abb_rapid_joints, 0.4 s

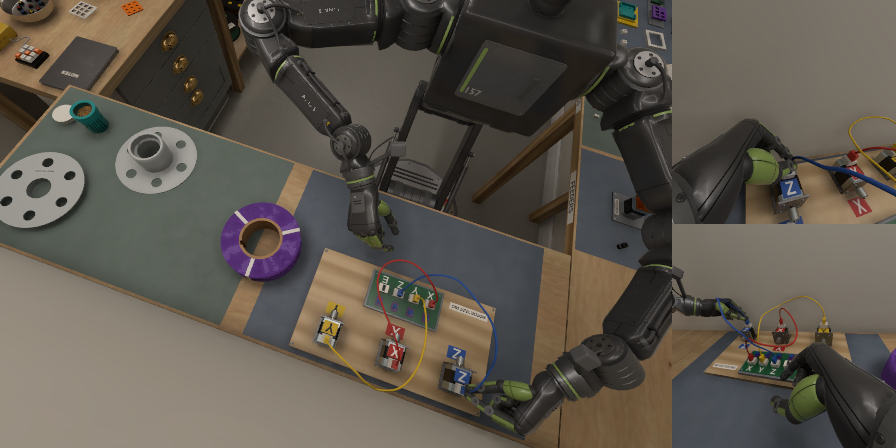R joints 87 66 -100 126 44 -29 103, 461 -112 93, 6 72 -69, 100 -4 5, 14, tips 14 26 124, 15 67 125, 6 44 74, -10 40 66, -21 39 60. L joints 80 33 -82 61 102 -31 34, 698 113 95, 7 -72 -69, -100 -5 -5, 0, tips 21 -41 125, 21 -52 126, 6 -45 63, -10 -43 56, -22 -42 51. Torso joints 366. Base. Camera 702 -200 717, -35 -6 -94, -33 94 7
T_ROB_R: MoveAbsJ [87.5,65.7,-100.1,125.8,44.5,-29.3,102.5], vmax, fine, tool0;
T_ROB_R: g_MoveTo 14.0;
T_ROB_R: Set_thumb [14.5,26.3,124.0];
T_ROB_R: Set_index [14.8,66.9,125.1];
T_ROB_R: Set_middle [6.3,43.6,73.9];
T_ROB_R: Set_ring [-9.9,40.1,66.4];
T_ROB_R: Set_little [-21.0,39.2,59.7];
T_ROB_L: MoveAbsJ [79.7,33.4,-82.1,61.4,101.8,-31.3,34.2], vmax, fine, tool0;
T_ROB_L: g_MoveTo 0.0;
T_ROB_L: Set_thumb [20.9,-41.4,125.1];
T_ROB_L: Set_index [20.9,-52.3,125.9];
T_ROB_L: Set_middle [6.1,-44.8,62.9];
T_ROB_L: Set_ring [-10.0,-43.0,55.9];
T_ROB_L: Set_little [-21.8,-41.6,50.8];
Set_torso [365.8];
Set_base [0.0,0.0,0.0];

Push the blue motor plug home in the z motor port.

T_ROB_R: MoveAbsJ [87.5,65.6,-100.1,125.6,44.7,-29.2,102.4], vmax, fine, tool0;
T_ROB_R: g_MoveTo 13.7;
T_ROB_R: Set_thumb [14.4,26.4,123.9];
T_ROB_R: Set_index [14.6,66.5,125.0];
T_ROB_R: Set_middle [6.2,44.0,74.3];
T_ROB_R: Set_ring [-10.0,40.4,66.6];
T_ROB_R: Set_little [-21.6,39.0,59.0];
T_ROB_L: MoveAbsJ [78.7,33.1,-82.6,61.4,100.9,-30.6,34.5], vmax, fine, tool0;
T_ROB_L: Set_thumb [17.3,-57.5,118.2];
T_ROB_L: Set_index [19.6,-37.0,119.2];
T_ROB_L: Set_middle [6.1,-44.8,63.0];
T_ROB_L: Set_ring [-10.1,-43.2,55.8];
T_ROB_L: Set_little [-21.4,-41.6,50.7];
